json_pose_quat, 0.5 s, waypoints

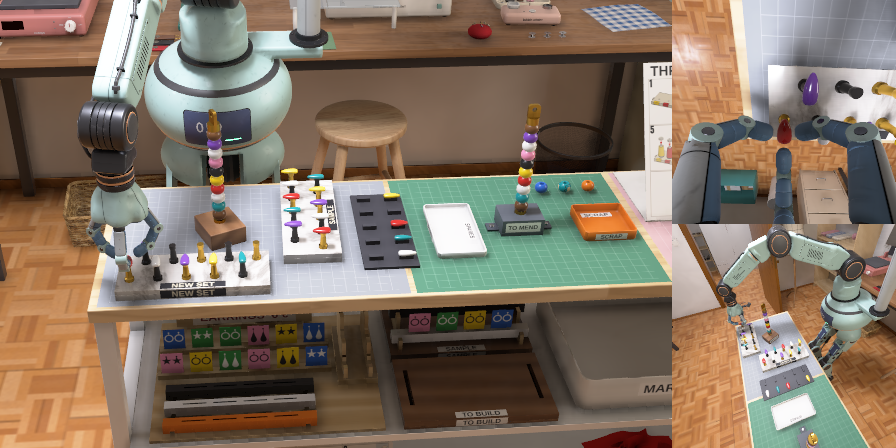R 611 -138 61, -1 0 -100, 46 89 0, 27, tips 0 -22 133, 19 11 133, -18 10 133. Base. Camera 1926 93 965, -84 8 -54, 8 100 1
{"arm": {"position": [0.611, -0.138, 0.061], "rotation": [0.004, -0.239, -0.971, 0.001], "gripper": 0.027, "thumb": [0.000, -0.022, 0.133], "index": [0.019, 0.011, 0.133], "middle": [-0.018, 0.010, 0.133]}, "base": [0.000, 0.000, 0.000]}

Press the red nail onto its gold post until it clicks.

{"arm": {"position": [0.612, -0.138, 0.063], "rotation": [0.004, -0.245, -0.970, 0.001], "gripper": 0.015, "thumb": [0.000, -0.015, 0.133], "index": [0.012, 0.007, 0.133], "middle": [-0.013, 0.007, 0.133]}}
